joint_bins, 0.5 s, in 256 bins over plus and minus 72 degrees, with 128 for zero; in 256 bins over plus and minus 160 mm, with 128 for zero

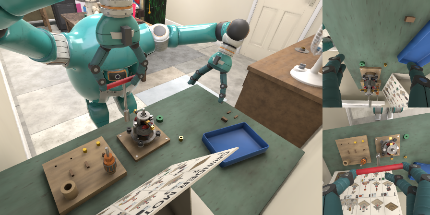R joints 154 60 -82 83 121 -110 -30, 495 -125 287, 1 -1 -100, -2 100 -1, 73, tips 0 -48 145, 12 58 146, -12 25 144. L joints 93 91 -36 113 -62 85 57, 470 225 131, 5 -42 -91, 99 11 0, 126, tips 0 75 145, 12 -74 147, -12 -74 147. Torso joints 316. Base. Camera 854 -263 526, -62 45 -65, 54 84 7

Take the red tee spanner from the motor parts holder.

128 123 129 133 129 132 136 117 128 129 128 128 127 128 128 128 128 128 128 128 128 128 128 128 255 128 128 128 128 128 128 128 128 128 128 128 128 128
